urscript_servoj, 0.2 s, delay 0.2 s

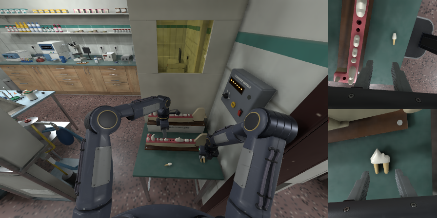R joints 3 41 -13 110 -28 23 19, 447 -279 53, 9 -1 -100, -11 -99 0, 46. L joints -14 53 20 67 -25 82 -45, 509 -1 229, -19 -5 -98, -98 -10 19, 33. Torso joints 563. Base. Camera 60 0 789, 78 1 -62, 1 -100 0
servoj([0.0494, 0.7071, -0.2227, 1.9157, -0.4910, 0.4087, 0.3304]) # right
rq_move(148) # right
servoj([-0.2492, 0.9222, 0.3484, 1.1711, -0.4425, 1.4277, -0.7780]) # left
rq_move(178) # left
set_torso([0.563])
set_base([0.000, 0.000, 0.0000])

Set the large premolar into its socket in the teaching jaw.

servoj([0.0517, 0.7243, -0.2255, 1.9108, -0.4940, 0.3962, 0.3311]) # right
servoj([-0.2519, 0.9181, 0.3494, 1.1697, -0.4339, 1.4398, -0.7682]) # left
